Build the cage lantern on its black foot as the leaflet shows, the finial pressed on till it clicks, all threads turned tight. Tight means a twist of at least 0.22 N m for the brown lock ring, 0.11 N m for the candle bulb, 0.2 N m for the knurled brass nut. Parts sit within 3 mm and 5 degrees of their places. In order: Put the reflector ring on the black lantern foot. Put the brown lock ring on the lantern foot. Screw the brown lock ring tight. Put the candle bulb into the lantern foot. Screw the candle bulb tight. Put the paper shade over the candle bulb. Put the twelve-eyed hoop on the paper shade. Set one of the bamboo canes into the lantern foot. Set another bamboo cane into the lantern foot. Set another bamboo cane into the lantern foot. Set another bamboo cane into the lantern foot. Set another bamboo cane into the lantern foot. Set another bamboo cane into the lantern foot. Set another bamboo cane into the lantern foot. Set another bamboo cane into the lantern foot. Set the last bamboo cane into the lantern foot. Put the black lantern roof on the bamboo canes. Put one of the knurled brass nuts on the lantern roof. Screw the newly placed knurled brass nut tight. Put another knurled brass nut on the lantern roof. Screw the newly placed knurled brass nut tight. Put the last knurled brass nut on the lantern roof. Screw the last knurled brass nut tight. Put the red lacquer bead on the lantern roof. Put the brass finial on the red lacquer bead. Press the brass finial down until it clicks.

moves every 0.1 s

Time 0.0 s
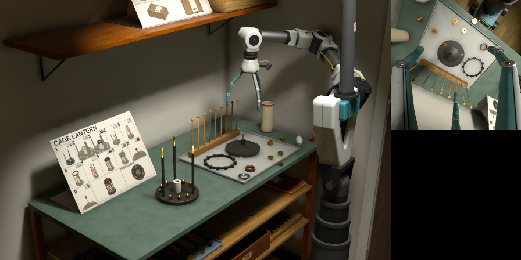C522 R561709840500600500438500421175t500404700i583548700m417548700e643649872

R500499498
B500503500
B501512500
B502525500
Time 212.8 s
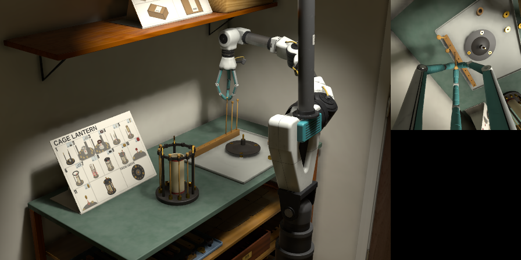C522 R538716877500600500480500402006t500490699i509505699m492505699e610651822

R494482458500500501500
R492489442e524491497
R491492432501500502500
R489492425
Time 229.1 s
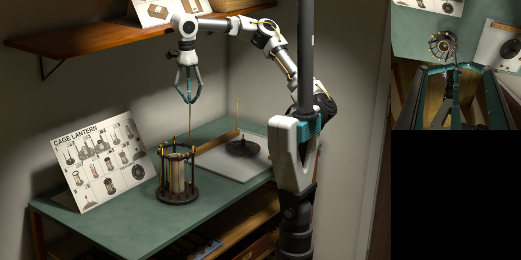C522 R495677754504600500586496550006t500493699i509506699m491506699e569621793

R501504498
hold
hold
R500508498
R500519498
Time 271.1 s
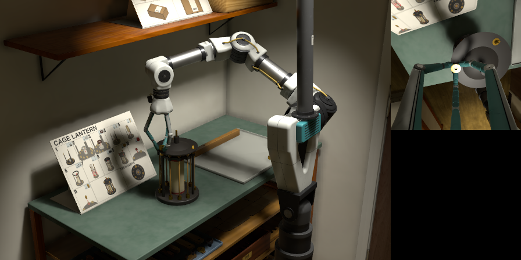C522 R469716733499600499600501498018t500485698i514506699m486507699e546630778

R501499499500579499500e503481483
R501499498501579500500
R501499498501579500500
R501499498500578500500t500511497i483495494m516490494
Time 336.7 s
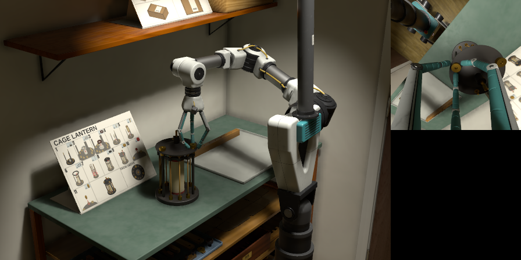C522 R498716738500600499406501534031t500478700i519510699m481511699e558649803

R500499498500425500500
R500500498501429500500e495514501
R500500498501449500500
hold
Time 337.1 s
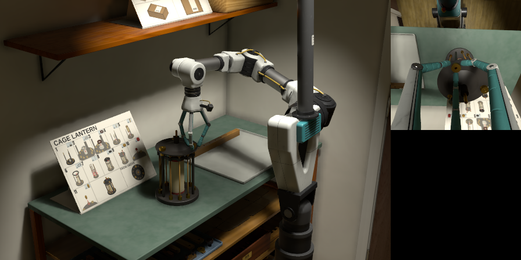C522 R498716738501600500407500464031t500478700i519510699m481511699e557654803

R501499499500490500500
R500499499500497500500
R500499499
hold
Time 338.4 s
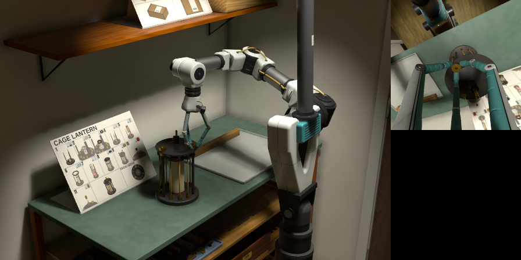C522 R498716737500600499401501516020t500485699i516508700m487509700e558650803

R500499499500578500500e508484500
R501499499500578500500i485494495
R501499499500578500500i486494495
R501499499500578500500t500512496i484493494m513490495e507481496
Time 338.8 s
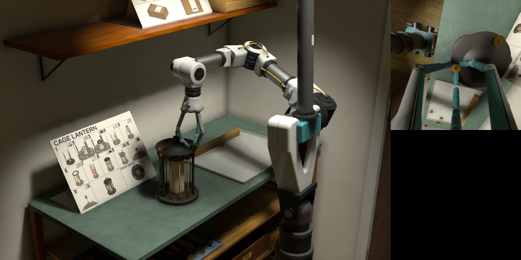C522 R498716737500600499450501587019t500485699i515507699m487509699e560645802

R501499499500579500500t500513495i481492493m515489493
R501499499500579500500t500515495i480491493m517488493
R501499499500579500500e507480494
R501499499500578500500i480492492
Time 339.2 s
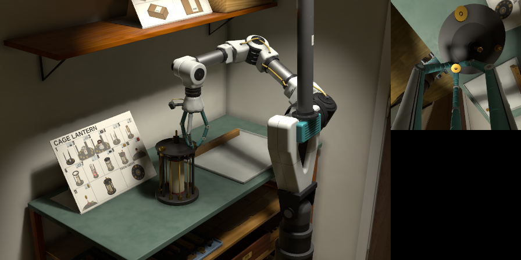C522 R498716737499600499536501593018t500485699i515507699m487509699e562638800

R501498499500578500500
R501498499500578500500e506478490
R501499499500578499500
R501499498500578499500
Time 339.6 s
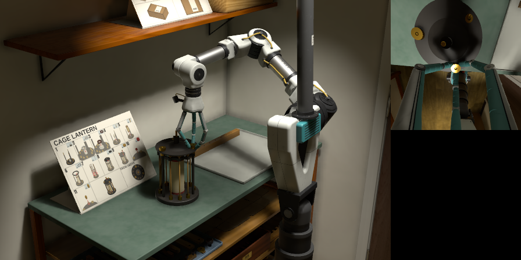C522 R498716738499600500591501542018t500485699i514507699m486508699e564631797

R501499498500578500500e507475486
R501498498500578500500
R501498498500579500500t500512496i483495495m515490494
R501498498500579500500t500510497i486497496m512491495e506475481
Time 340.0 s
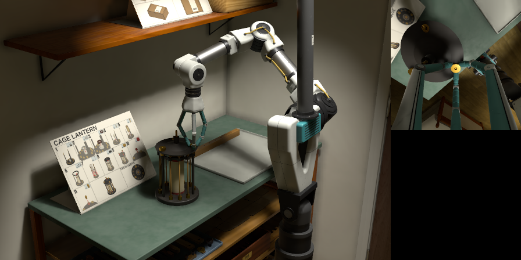C522 R498716738500600500590500456018t500485699i514507699m486508699e566623792

R501499498500578500500t500511496i484495495m514490494
R501499498500578500500t500510497i487495495m513491495
R500499498500578500500e506474476
R500499498500578499500m514492495
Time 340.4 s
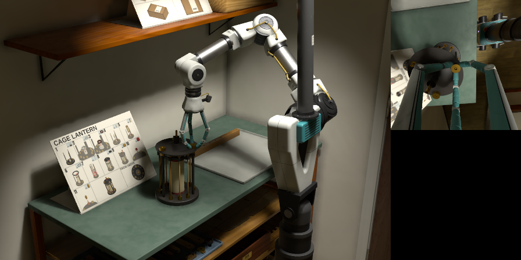C522 R498716738500600500512500401019t500485699i514508699m485508699e568614785

R500498498500578500500i487494496
R500499498500574500500
R500498499500554500500
R500499499500530500500
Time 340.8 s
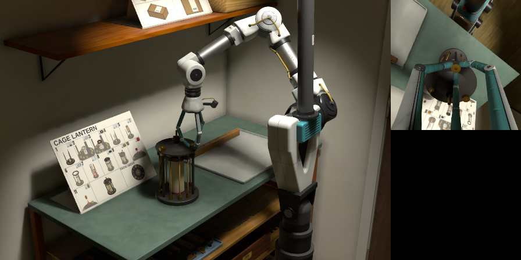C522 R498716737500600500436500423019t500485699i514508699m486508699e570606776

hold
hold
hold
hold
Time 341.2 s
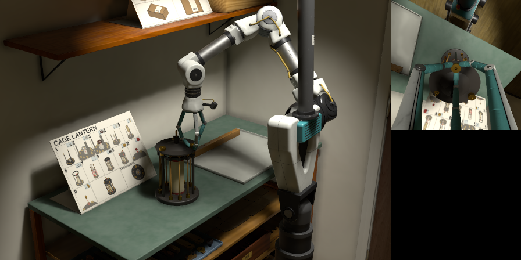C522 R498716737500600500428500430019t500485699i514508699m486509699e570605775

R500498499500493500500t500505499i493497498m507496498
R500498499500484500500t500501500i499500500m500500501
R500499499500465500500t500499500i501500500m499500500
R500499498500447500500t500498500i501500500m499501500e495518521
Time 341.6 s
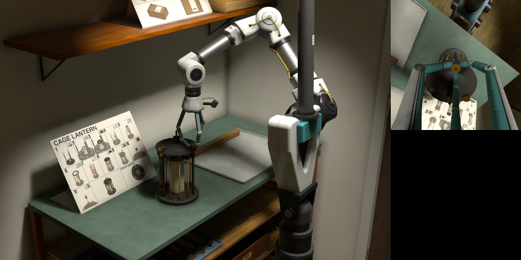C522 R498716738500600500446500416022t500483699i515509700m484509700e570607777

R500500498500433500500t500498499i502501499m499501499
R500499498501428500500t500498500i503502500m498502500
R501499499501426500500t500498500
R500499499500426500500t500497500i502501500m499501500
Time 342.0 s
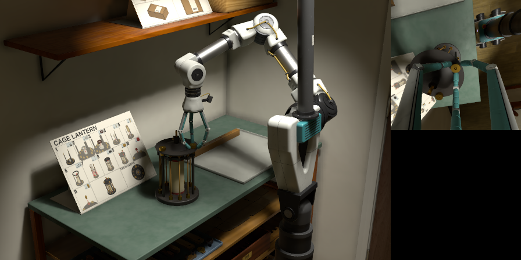C522 R498716737500600500524500403027t500481699i518510699m482511700e568614785

R500499499500426500500e493527522
R500499499500426500500m499500500
R500499498500425500500
R500499498500425500500e494525517
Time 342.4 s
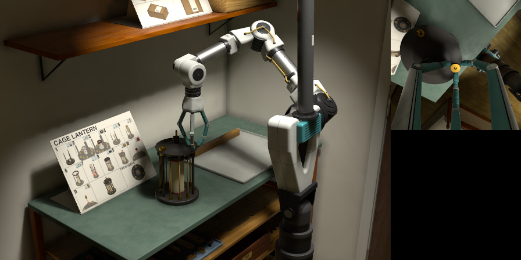C522 R498716737500600500589500454030t500479699i519510699m481511700e565623792

R500499499500425500500t500499501
R500499499500426501500
R501499498500426501500e495523513
R501500498500426500500
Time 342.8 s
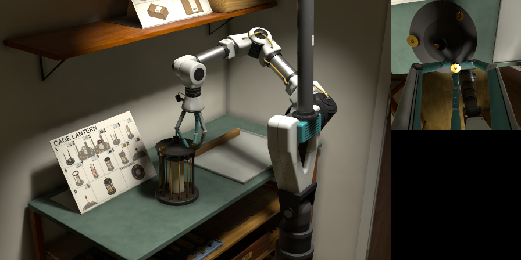C522 R498716738500600500597500525030t500478700i519510699m481511700e564631797

R501499498500425500500
R500499498500425500500e495522510
R500499499500425500500
R500499499500426500500
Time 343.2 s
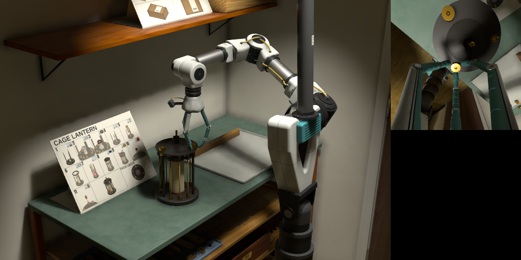C522 R498716738500600499535501594030t500478700i519510699m481511700e562638800

R500499499500426500500e495520507
R500499498500426500500
R500500499500425501500
R500500498500425501500e495520505
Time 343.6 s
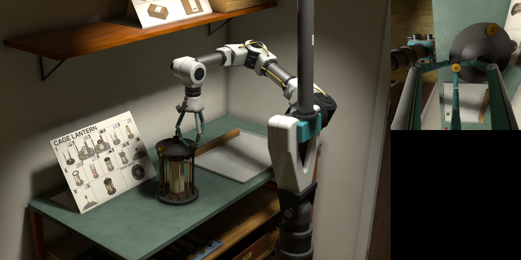C522 R498716738500600499454501589030t500478700i519510699m481511700e560644802

R500500499500425500500
R500499499501426500500
R500499498500426500500e496515503
R500499498500426500500
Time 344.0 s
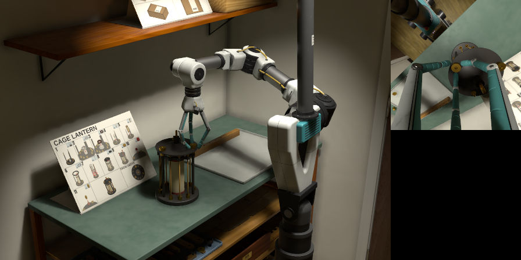C522 R498716738500600499403500524030t500478700i519510699m481511700e558650803

R500499498500425500500
R500499498500429500500
R500499498500449500500
R501499499501472500500
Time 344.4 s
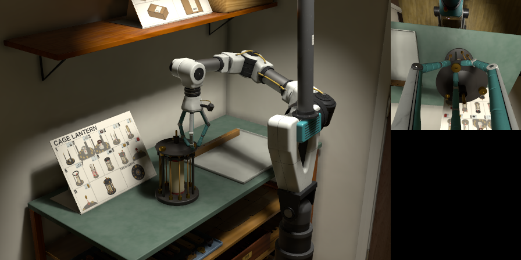C522 R498716738501600499411500454030t500478700i519510699m481511700e556655803

R501499498501489500500
hold
hold
hold
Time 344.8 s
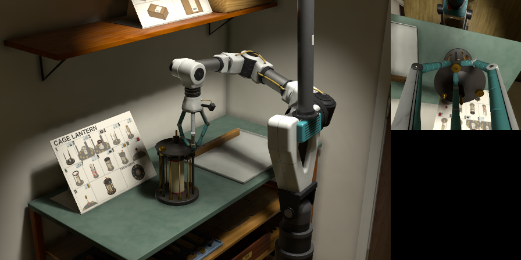C522 R498716738501600500414501450030t500478700i519510699m481511700e556655803

R500499499500504500500t500506500i496498501m505498500
R500499499500509500500e504497502
R500499499500519500500t500506500i496498500m505497500
R501499498500530500500t500506500i495497500m500499500
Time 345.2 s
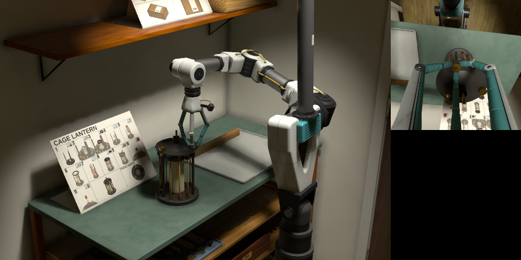C522 R498716738501600500410500457022t500483700i516509700m485509700e556654803

R501499498500546500500t500502499i497498499m502498499
R500499498500561500500t500507497i490495496m510494496e505489500
R500499498500572500500t500511495i484492493m516491494
R500499498500577500500m514492495
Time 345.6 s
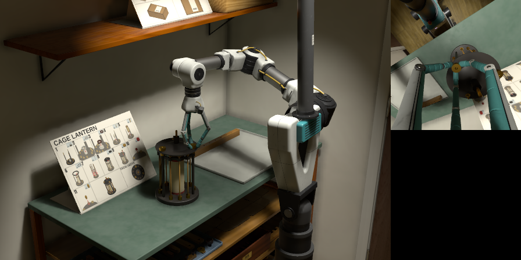C522 R498716737501600499404501527018t500485699i515507700m486508699e558651803

R500499499500578500500e508484500
R500499499500578500500i485493495
R500498499500578500500m513494495
R500499499501578500500t500511497i483493494m514493495e507482497
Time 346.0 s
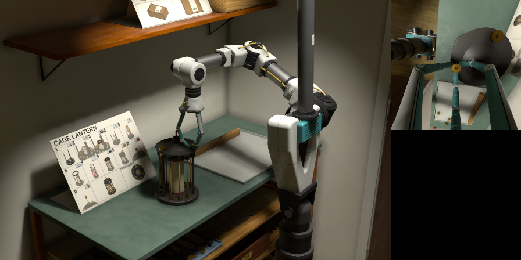C522 R498716737500600499450501587018t500485699i515507700m487508699e559645802

R500499499500578500500t500513496i481492493m516492494
R500499499501578500500t500514495i479491492m517491493
R500499499500579500500t500516495i478491492m518491493e507480494
R500499500500579500500t500515495
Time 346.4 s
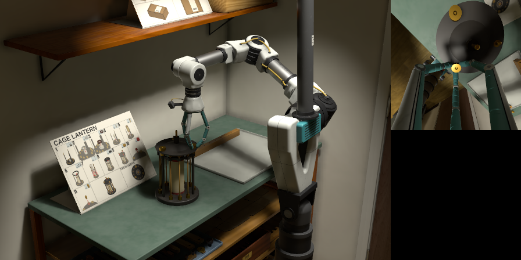C522 R498716737500600500535500594018t500485699i515507700m487507699e561639800

R501499500500579500500
R501499500500578500500e507478491
R501499500501578500500
R502498499501578500500i479490492m520492493
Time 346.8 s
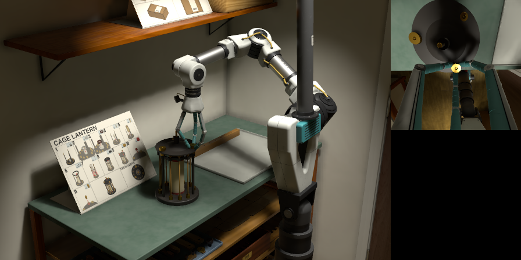C522 R498716737499600500598501521018t500485699i514508700m486507699e563631797

R502499499500578500500e507476487
R502499499500579500500
R502499499500578500500
R502499499500578499500e506475482
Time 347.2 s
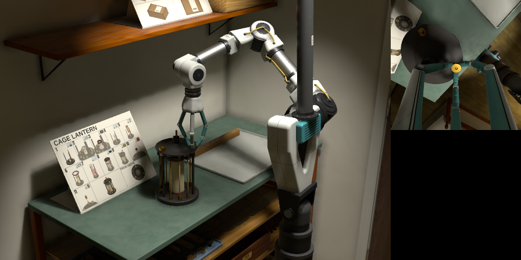C522 R498717738499600501578501438018t500485699i514507700m486507699e565623792

R502499499500578499500
R502499498500579500500
R502499498500579500500
R502498498500578500500m521493492
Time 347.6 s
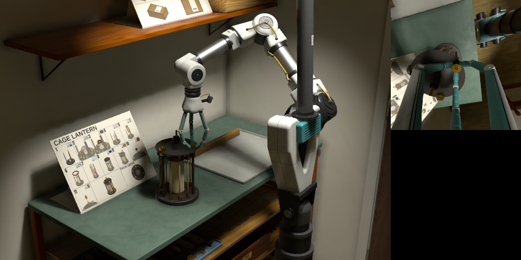C522 R498717738500600500512500401018t500486699i514508700m486507699e568615786

R502498498500578500500e507474472
R501499497500574500500
R501499497500554500500
R501498497500530500500
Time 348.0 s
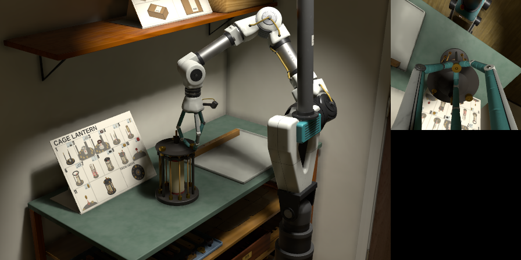C522 R498716738500600500435500424018t500486699i514508700m487508699e570607777

hold
hold
hold
hold
R500499497500493500500t500507498i489495496m510496496
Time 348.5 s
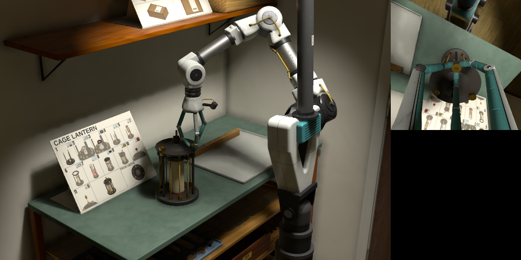C522 R498716738500600500428500431018t500486699i514508700m487509699e570606775

R500499497500483500500t500501500i500500501m500500501
R500499497500464500500t500499500i501500500m499501500
R500499497500446500500t500499500i502501500
R500499498500433500500t500498499i502501499m500502499
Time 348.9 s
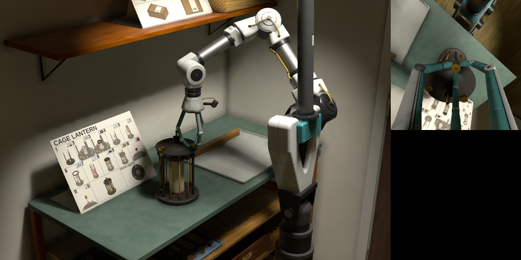C522 R498716737500600500454500411023t500483699i516509700m484509700e569609779

R500499499500427500500t500498500i503501500m499501500e493526527
R500499499500426500500t500496500i503502500m497502500
R500499499501426500500t500496500m497501500
R501499498501426500500t500497500
